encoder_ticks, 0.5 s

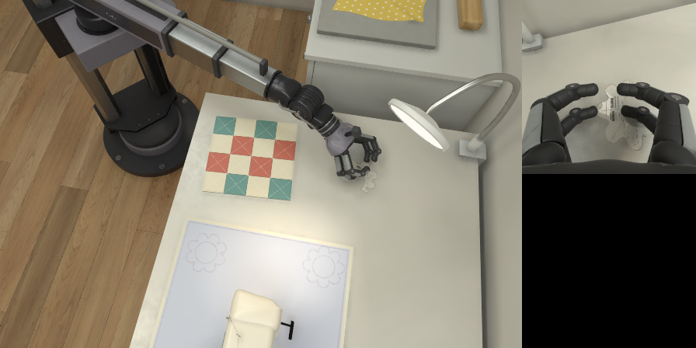R joints -22 140 130 -4 -31 95, 942 360 31, 81 30 -51, 34 -94 0, 22, tips 18 -20 129, 18 18 128, -18 25 130, -18 -25 130. Torso joints 587. Camera 1199 -146 1060, -36 23 -91, 56 83 -1
1792,140,130,2002,1697,3129,22,18,-20,129,18,18,128,-18,25,130,-18,-25,130,587

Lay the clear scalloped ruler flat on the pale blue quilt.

1791,137,127,1994,1725,3135,22,18,-21,129,18,18,128,-18,18,127,-18,-17,127,589
